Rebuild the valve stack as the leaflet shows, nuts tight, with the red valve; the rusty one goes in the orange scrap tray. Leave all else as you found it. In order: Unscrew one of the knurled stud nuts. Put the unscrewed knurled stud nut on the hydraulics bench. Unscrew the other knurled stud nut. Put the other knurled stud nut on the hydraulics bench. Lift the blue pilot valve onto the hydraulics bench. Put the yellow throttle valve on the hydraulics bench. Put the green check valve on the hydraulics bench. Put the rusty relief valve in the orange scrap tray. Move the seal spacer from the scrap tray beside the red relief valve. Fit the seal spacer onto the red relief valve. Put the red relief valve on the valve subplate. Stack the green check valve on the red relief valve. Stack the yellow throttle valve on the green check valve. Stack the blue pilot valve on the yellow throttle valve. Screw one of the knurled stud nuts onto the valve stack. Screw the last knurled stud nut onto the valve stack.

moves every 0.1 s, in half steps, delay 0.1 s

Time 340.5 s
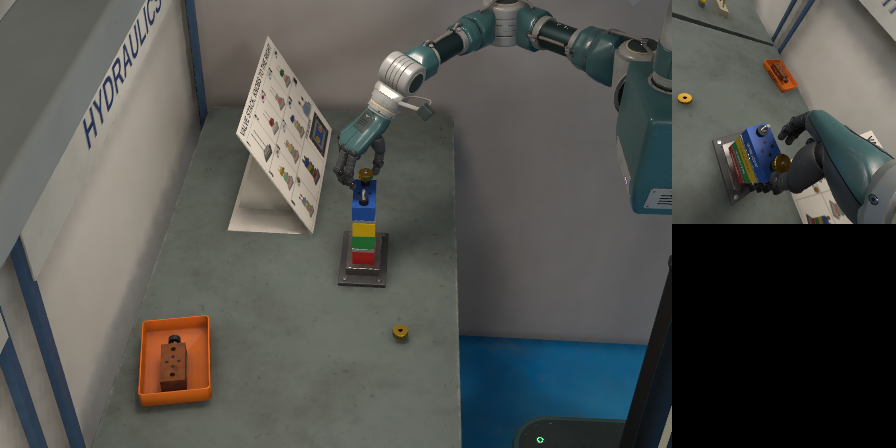C539 R513778629500600500416500445044t518517624i523576626m506576625r490540566l479539560e593729701

Rt500502500
Rt494498500
hold
hold
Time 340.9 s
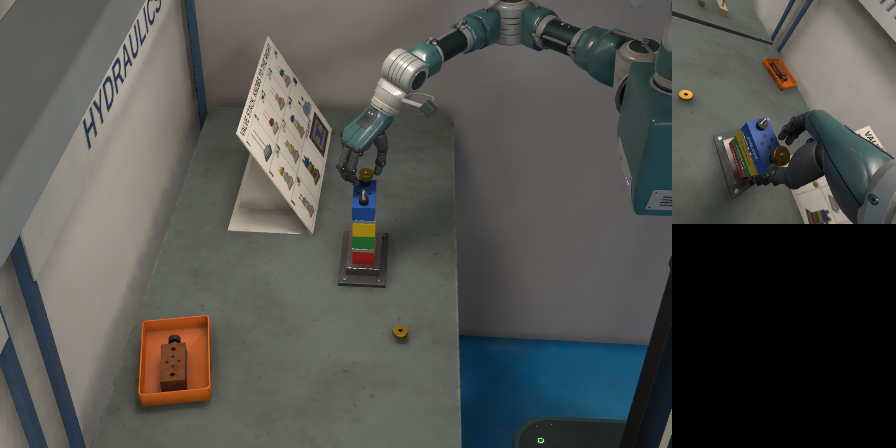C539 R513779631500600500416500446043t517518624i523576626m506576625r490540566l479539560e594729701

hold
R504498498t499499500
hold
hold
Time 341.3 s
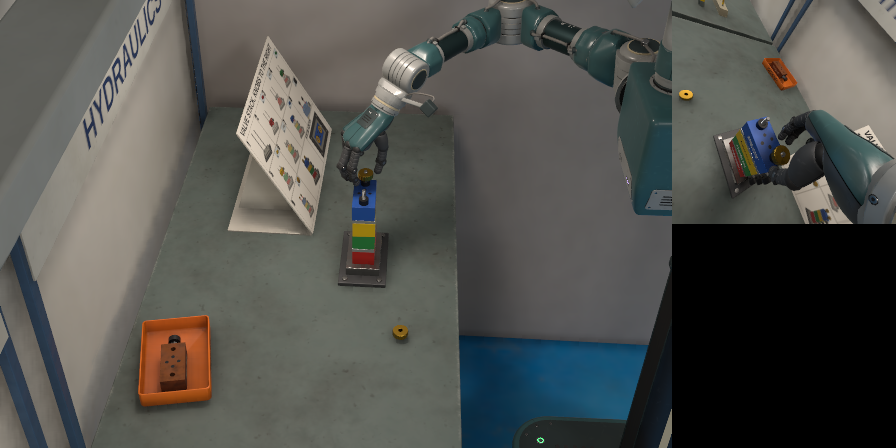C539 R513779631500600500416500446043t515518624i523576626m506576625r490540566l479539560e594729701

hold
R503500497t500503500i500497500m500497500
R503502497t500505500i500495500m500495500
Rt500505500i500495500m500495500
Rt500504500i500494500m500495500
Rt500504500i500494500m500495500
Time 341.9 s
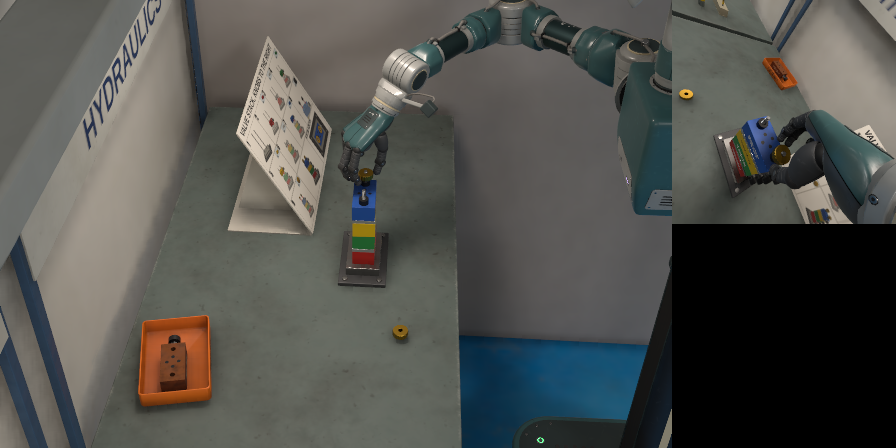C539 R513779631500600500416500446035t515521624i523571626m506571625r490540566l479539560e594729702

Rt500504500i500494500m500495500
Rt500504500i500494500m500495500
Rt500505500i500494500m500495500
R501498499t500499500i500494500m500500499
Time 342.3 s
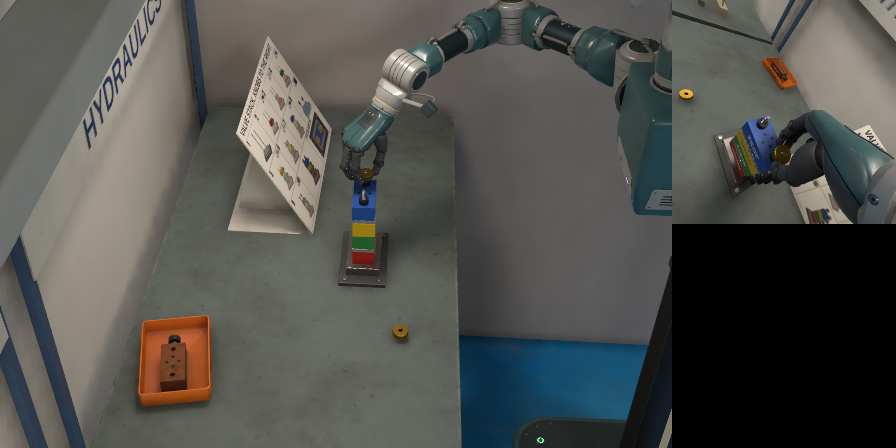C539 R513779631500600500416500446025t515525625i523564626m506566626r490540566l479539560e594729702

Rt501515496i499493497m500493497r500500499l500500499
Rt503531489i498486494m499486494r500500497l500500497
R504498498500506500500t503534487i497485494m499485494
R503496497500528500500t503529489i498487495m500487495r500500497l501500497
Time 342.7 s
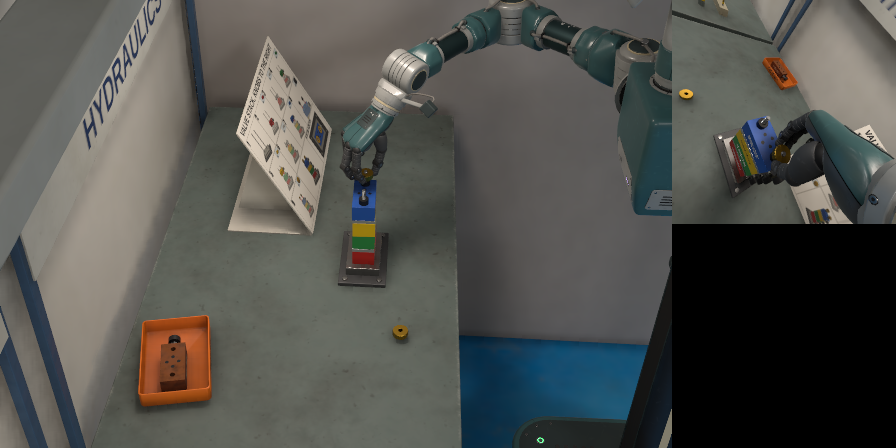C539 R513779631500600500415500447021t515527624i524561625m505564625r490540563l479539557e594729702

R503498497500550500500t503529489i497486495m500486494r500500497
R503498497501564501500t504530489i497485494m500485494l501501498
R501498499501568501500t507533486i497483493m499482492r500500497l500500498
R500498500500570500500t510537484i497482493m499480491l500500498e473496479
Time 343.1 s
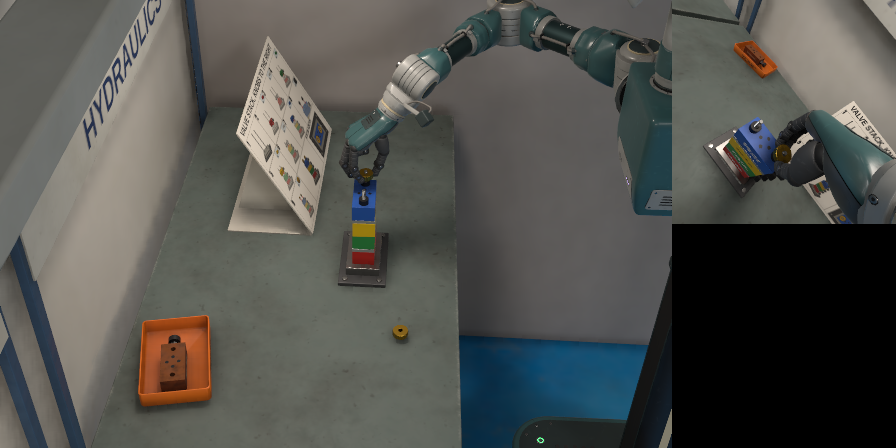C539 R513779631500600500403500478020t511528624i524561625m506566625r490540561l479540555e593729701

R501498501500566500500t512540481i496481492m499478490r500501497l500500498
R503496500501552499500l500501498
R503496500501536499500
R503498500500526500500t515539481m498477489r499501499l500501499
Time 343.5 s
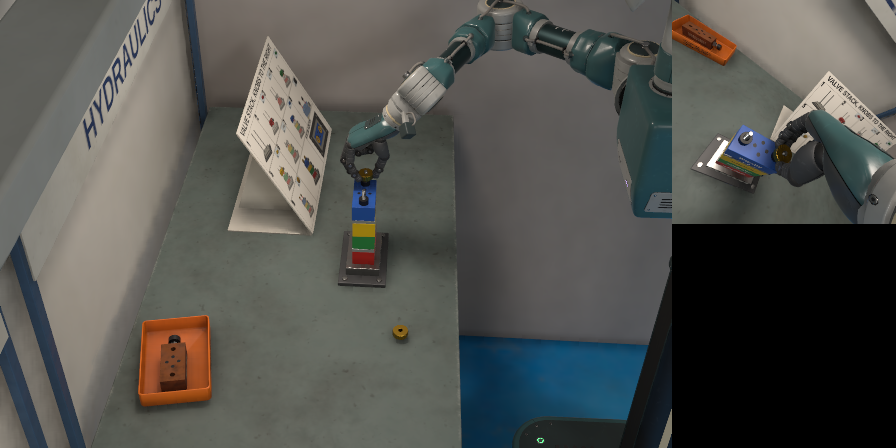C539 R513779631500600500402500517019t508529623i524560625m507566625r490541557l479540552e587729696

R504498501500524500500
R504498498500492500500
R504498498501484499500t517539481r500502499l500501499
hold
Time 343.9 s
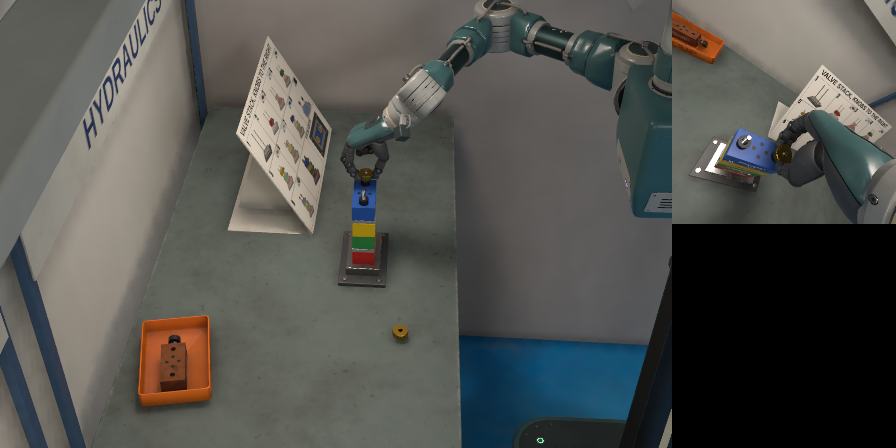C539 R513779631499600500402499520020t511529624i524561625m507566625r490542557l478541551e587730695

Rt515539481i496479491
hold
Rt509523492i498488496m498487495
R504496498t501502500i501499500m500499500
Rt500499500i500501500m501501500
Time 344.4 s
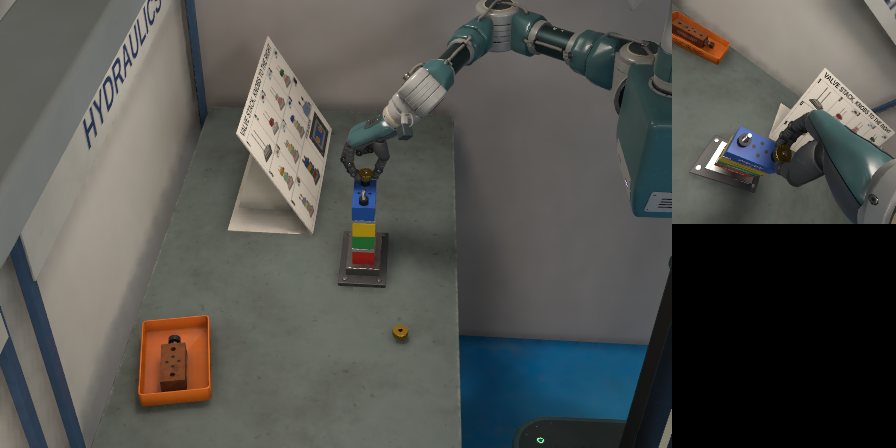C539 R513779631500600500402500520020t511528624i523561625m507566626r490543556l478542551e587730695

Rt500499500i499502500m501501500
Rt501499499i499502499m500501499
Rt501498499i500502499m500502499
R503494497t502493500i500507499m500507499r500499502l500499501
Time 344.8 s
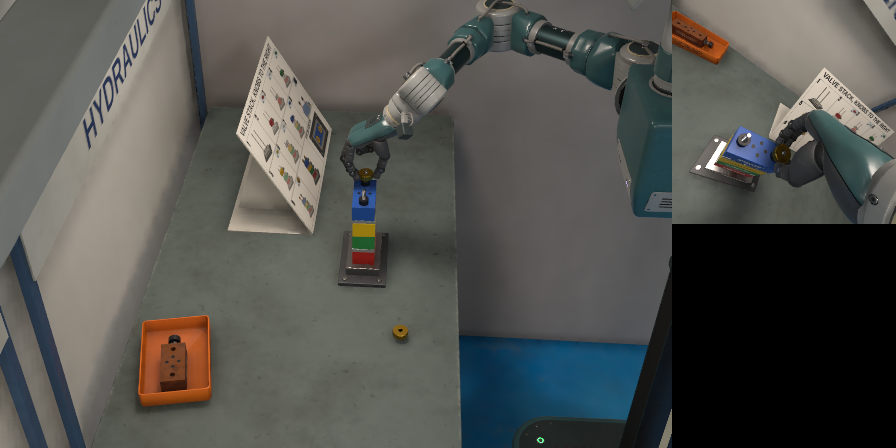C539 R513779631500600500402500521026t511526624i524565626m508569626r490543556l478542551e586730695

R503482497t503490501i499513500m499510500r500500504l501498505
R502466494t503493501m499506500r500499504l500499504
R502448489i500505500m499501500r500498506l501498504
R507444471500498500500i500499500r500498505l501498503
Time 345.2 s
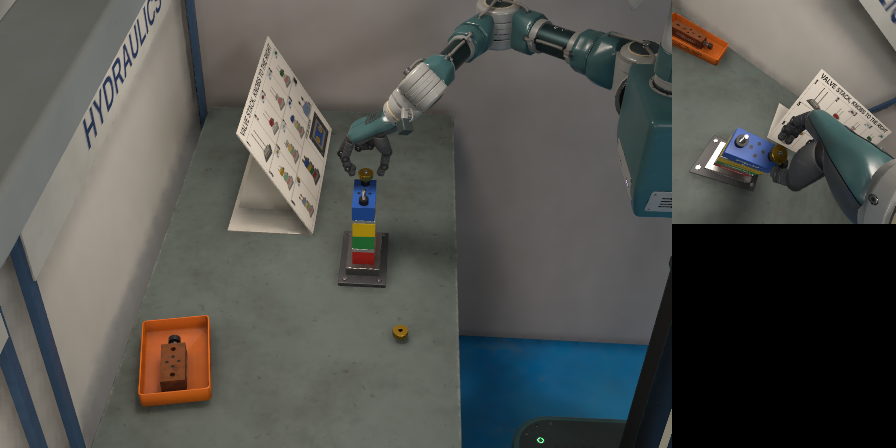C539 R513774631500600500402500521045t514517624i523578625m507577625r490542560l478540555e586727695

R513456442500494500500r500499504l501499503e474476475
R520470417500492500500
R524478401500490500500r500500502l500500501
R526490395500490500500l500500501
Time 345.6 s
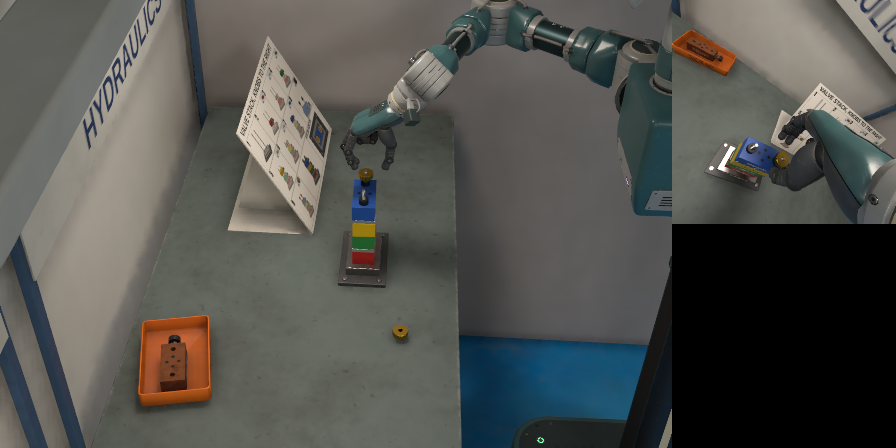C539 R516766619500600500401500517045t514517624i523576625m506576625r490540565l479539558e579723687

R528510396500488500500e458502442
R525538405500488500500e461510444
R521564419500488500500
R518582431500488500500
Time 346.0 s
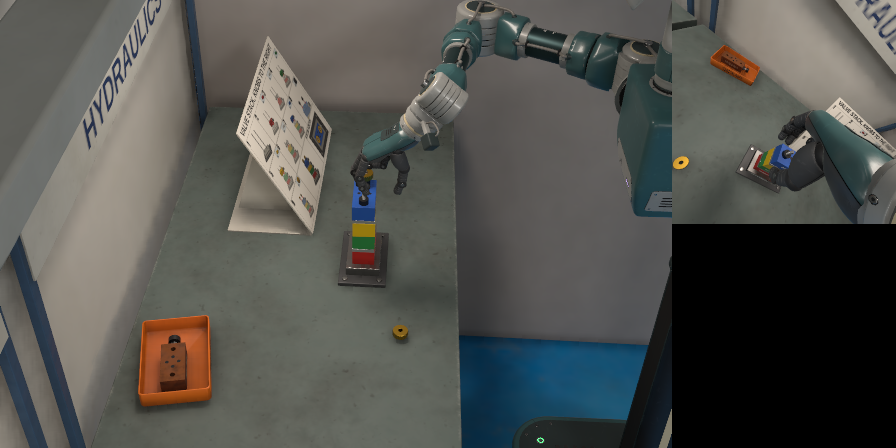C539 R520768601500600500400500510044t514517624i523576625m506576625r490540566l479539559e572724678

R517588438500490500500
R516590439500490500500
R516592439500490500500e486548456
R516592439500490500500
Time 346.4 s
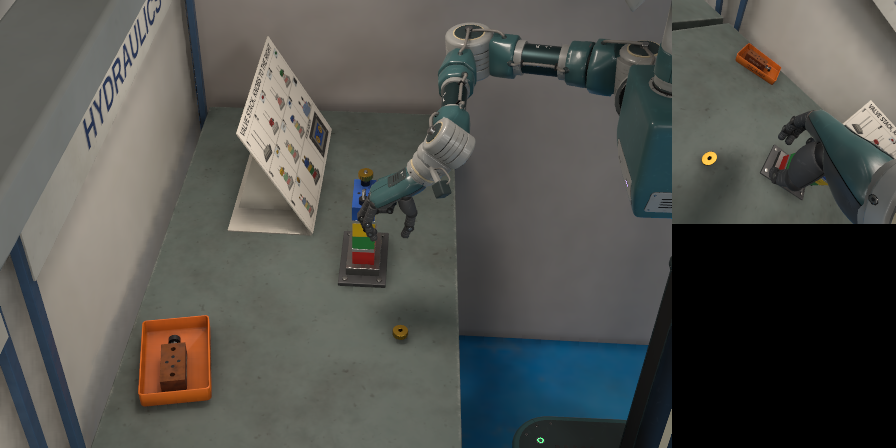C539 R523786588500600500400500502044t514517624i523576625m506576625r490540566l479539559e568734669

R518590441500490500500
R518590441500488500500
R516590442499490501500e499552453
R514580448499490501500e499540456
